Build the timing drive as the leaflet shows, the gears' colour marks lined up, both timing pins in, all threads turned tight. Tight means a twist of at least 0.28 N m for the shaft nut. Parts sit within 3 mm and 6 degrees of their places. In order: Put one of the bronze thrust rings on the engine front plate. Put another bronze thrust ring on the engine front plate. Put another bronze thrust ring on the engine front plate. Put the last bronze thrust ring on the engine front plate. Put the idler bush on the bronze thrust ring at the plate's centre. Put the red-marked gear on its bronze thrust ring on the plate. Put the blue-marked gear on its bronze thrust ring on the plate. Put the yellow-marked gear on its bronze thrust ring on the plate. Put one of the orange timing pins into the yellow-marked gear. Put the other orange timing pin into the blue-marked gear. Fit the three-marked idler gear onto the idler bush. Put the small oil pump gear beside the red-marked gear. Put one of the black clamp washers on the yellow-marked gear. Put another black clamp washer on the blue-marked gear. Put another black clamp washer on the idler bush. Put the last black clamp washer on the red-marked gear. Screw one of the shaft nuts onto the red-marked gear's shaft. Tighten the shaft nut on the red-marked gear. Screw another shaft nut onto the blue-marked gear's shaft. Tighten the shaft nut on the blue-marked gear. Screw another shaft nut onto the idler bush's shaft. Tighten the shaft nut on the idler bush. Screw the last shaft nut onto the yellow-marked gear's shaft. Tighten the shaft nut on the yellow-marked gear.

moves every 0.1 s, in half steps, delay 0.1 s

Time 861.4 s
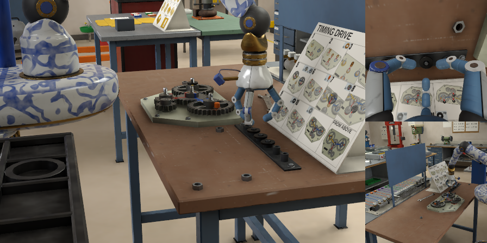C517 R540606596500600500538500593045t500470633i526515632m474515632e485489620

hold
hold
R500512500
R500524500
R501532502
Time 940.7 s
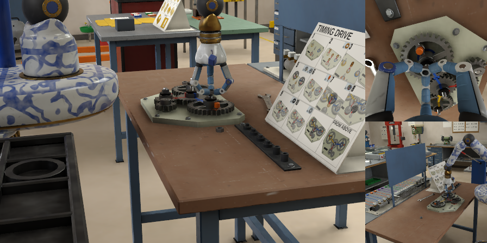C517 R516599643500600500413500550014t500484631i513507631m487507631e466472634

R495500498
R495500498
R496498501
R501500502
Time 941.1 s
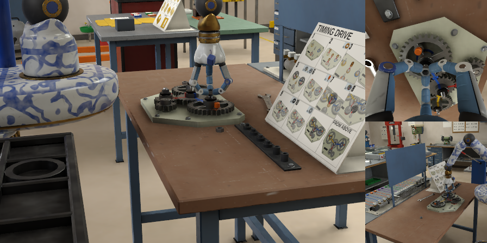C517 R515599642500600500413500550014t500484631i513507632m487506631e466471634

R503502501
R502504499
R500504500
R501502502
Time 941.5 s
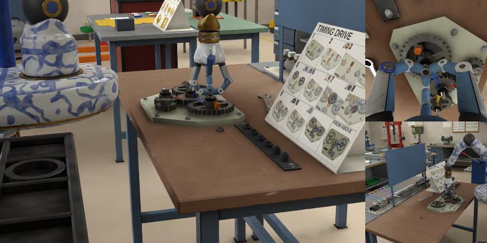C517 R515599643500600500413500550014t500484631i513507632m487507631e466471634

hold
R501500502t500505497i494495496
R501500504
R501500504
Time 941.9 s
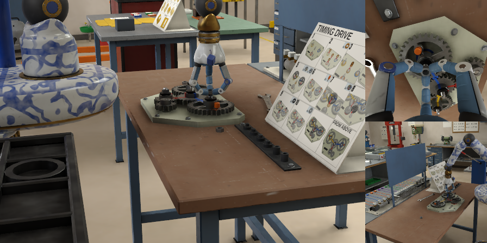C517 R515599643500600500413500550014t500484631i513507632m487507631e466471634

R501496504
hold
R501500502
R500504500
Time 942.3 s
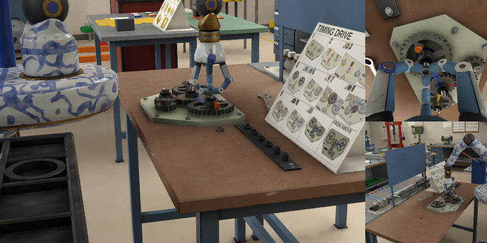C517 R515598644500600500413500550014t500484631i513507632m487507632e466471635

R500504500
R499504498
hold
R501502496
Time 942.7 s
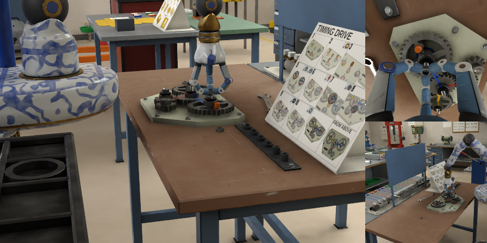C517 R515599644500600500413500550014t500484631i513507631m487507632e466472635

R501500497
R504500499
R500500500
R500502500
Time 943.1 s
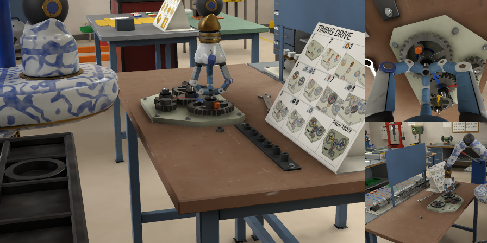C517 R515599643500600500413500550014t500484631i513507632m487507632e466472634

R500504500
R500504500
R500504500i493496495m507496496
R500504500
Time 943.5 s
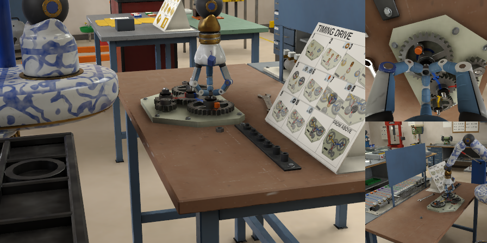C517 R515600643500600500413500550014t500484631i513507632m487507632e466472634

R500504500
R500504500
R500504500
hold
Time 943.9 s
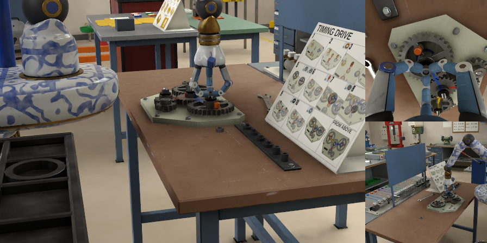C517 R515601643500600500413500550014t500484631i513507631m487507632e467472635

R500506500
hold
R500506500
hold
hold
R499504498
R500500500
Rt500504499
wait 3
R500502500500502500500
R502502499500514500500
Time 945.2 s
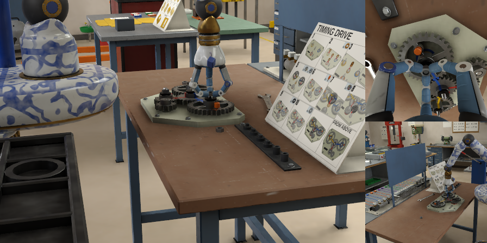C517 R515601643500600500413500550014t500484631i513507631m488507631e467473635

R502502499500532500500
R502500499500564500500
R502500499500594500500
R502500499500612500500e486510539
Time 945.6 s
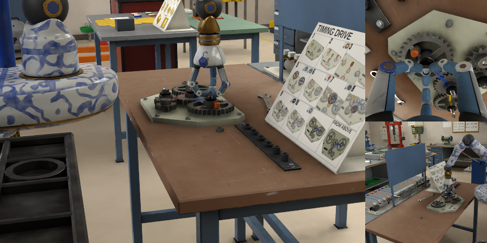C517 R515601643500600500434500575014t500484631i514507631m488508632e466473636

R500500500500614500500
R500500500500614500500
R502500499502612499500e486514539
R500500500502612499500
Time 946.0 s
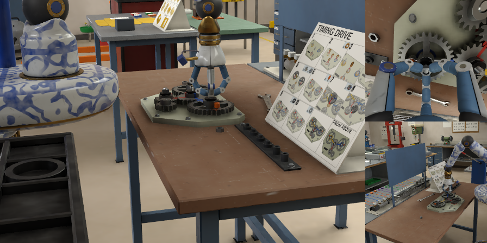C517 R515601643500600500511500599014t500484631i514507631m488508632e463475644

R500500500500614500500
R500500500500612500500
R500500500500612500500e485520537
R500500500500614500500
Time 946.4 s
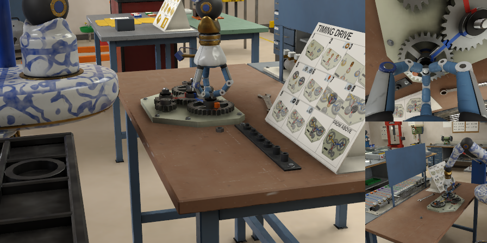C517 R515601643500600500580500560014t500484632i514507632m488507632e460478652

R501500502502614499500
R500498500502612499500e487524534
R500500500500612500500
R501500502500612500500
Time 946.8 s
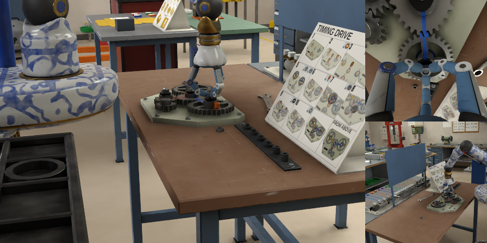C517 R515601643500600500598500481014t500484632i513507632m487507632e457483659

R501498502500612500500e487526530
R501500502500612500500t500505497i493497495m507495494
R501500502500612500500
R501498502500612500500e485528529
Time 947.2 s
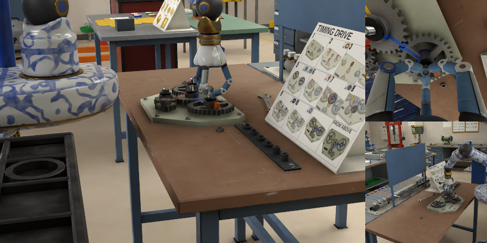C517 R515601643500600500553500415014t500484632i513507631m487507632e455488666

R501498502500612500500
R501498502500612500500
R501498502500612500500e490524520
R501498502500614500500t500503498m508494494
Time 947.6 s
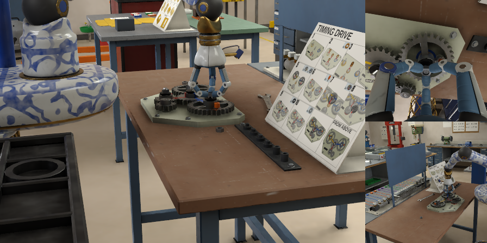C517 R515601643500600500474500403014t500485631i513508631m487508632e453494670

R501498502500608500500i495497497m506496496e490526519
R501498502500582500500t500501500i498499499m502498499
R501498502500546500500t500499500i500500499m499500500
R501498502500506500500t500498500i500500499m498500500
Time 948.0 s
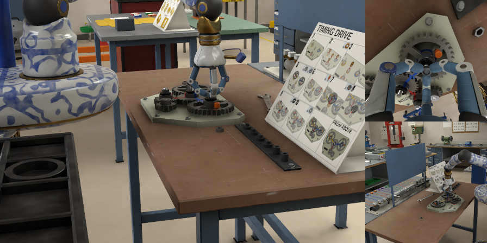C517 R515601643500600500419500441016t500485632i514509632m487509632e451499674

R500500500500470500500t500497500i500500499m498500500
R500498500500430500500t500497500i501500499m498501500e504486492
R499498498498400501500t500497500i502501499m497502500
R500500500497386499500
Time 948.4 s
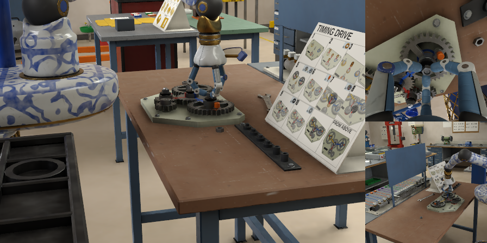C517 R515600643500600500442500419021t500481632i516510632m484509633e451497673

R500500500500386500500e508472480
R499498498500386500500
R499498498500386500500t500499500e509474478
R499498498500384500500i501500501
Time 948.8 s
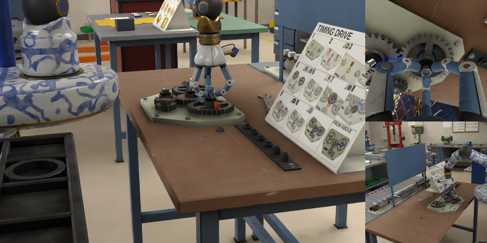C517 R515600643500600500521500402025t500480632i517510631m482511633e453492669

R500498500500384500500t500499501m499500500
R502498499500384500500i501500501e512474473
R500498500500386500500
R500498500498386501500
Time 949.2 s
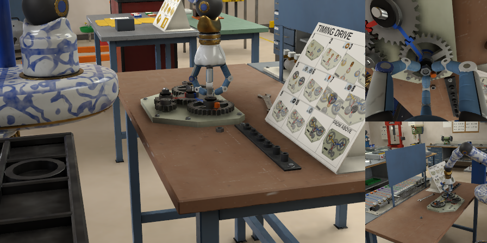C517 R515600643500600500587500451026t500479632i518510632m481511633e455486663

R499498498498386501500e513476470
R499498498500386500500
R500498500500386500500
R500498500500386500500e511482466
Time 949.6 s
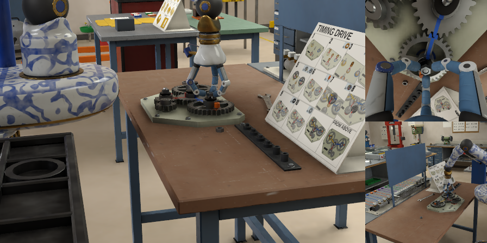C517 R515600643500600500595500531027t500479633i518510632m481511633e458480657

R500498500500386500500
R499498498500384500500
R501498497500384500500
R500500500498386501500e514486467
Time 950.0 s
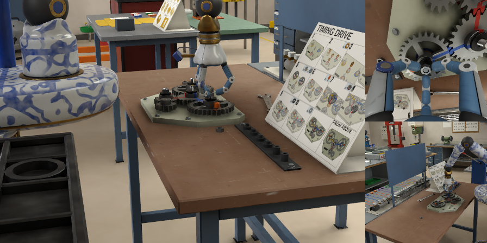C517 R515600643500600500540500592027t500479633i518510632m481511633e461476649

R500500500498386501500
R500498500500386500500e512490468
R499498498500386500500
R500498500500386500500
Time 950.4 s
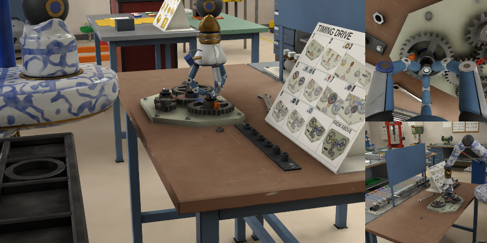C517 R515599643500600500459500591027t500479633i518510632m481511633e464473641

R500500500500390500500t500503500i498499500m503499500
R500500500500416500500t500505500i496498500m504498500
R500500500500444500500t500505500m504497500
R500498500500472500500t500504500i496498500m504497500
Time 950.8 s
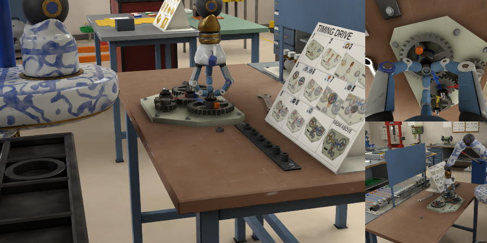C517 R515599643500600500410500543020t500482633i516509632m484509633e466472634

Rt500504500i496497500m504497500
Rt500504500i501500500m501500500
Rt500500499i497498498m503499498
R500502500500504500500t500502497i494496495m507497495
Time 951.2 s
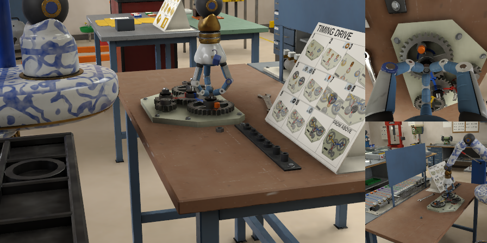C517 R515599643501600500407500536016t500486633i515509633m486508634e467472632

R498502501500516500500t500505495i490494493m510494493e496502514
R500500500500534500500
R499500498500568500500t500505497i491496495
R499500498500598500500
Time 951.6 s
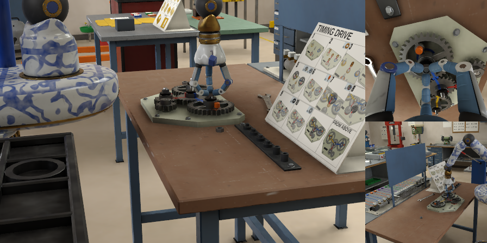C517 R515600643500600500415500552014t500486632i513507632m487507632e466472635

R500500500500612500500m508496494e485508537
R500500500500614500500
R500500500500614500500
R500500500500616500500e485514541
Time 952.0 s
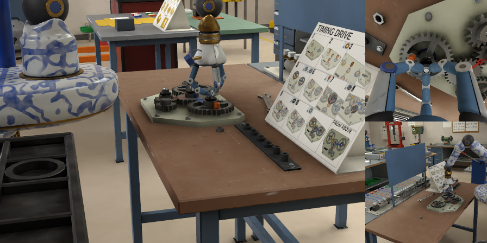C517 R515600643500600500479500598014t500486632i513507632m487507632e464473641

R500500500500614500500
R501500502500614500500
R500500500502614499500e486518539
R500500500502614499500
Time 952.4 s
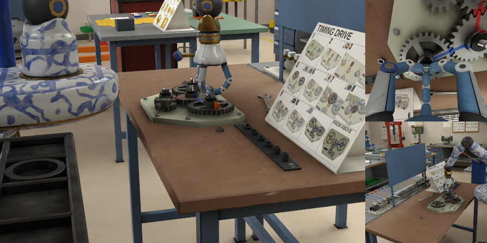C517 R515600643500600500558500581014t500485632i513507632m487507632e461476649

R501500502500616500500
R501500502500616500500
R501500502500614500500e484526538
R500500500500612500500
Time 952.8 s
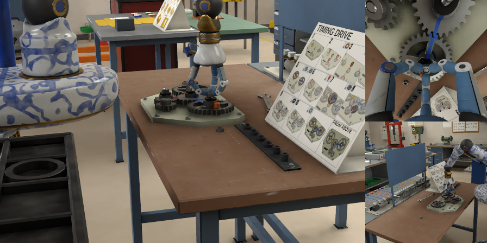C517 R515599643500600500599500511014t500485632i513507632m487507632e458480657

R500500500500614500500
R500502500500614500500e488528532
R501500502500616500500
R501500502500614500500e487530530
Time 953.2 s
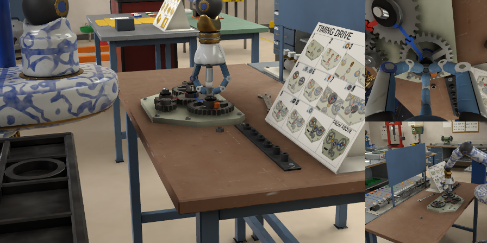C517 R515599643500600500575500434014t500485632i513507632m487507632e455486664

R500500500500614500500
R500500500500614500500
R500500500500614500500e490530525
R500500500500616500500
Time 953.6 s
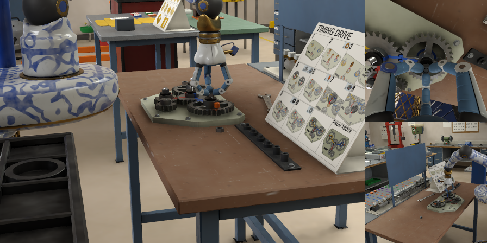C517 R515599643500600500501500400014t500486632i512508632m487507632e453491669

R501500502500616500500
R501500502500610500500t500504498i494496496m506496496e491526518
R501500502500584500500t500501499i498499499m502498499
R501500502500550500500t500499500i501500500m499500500
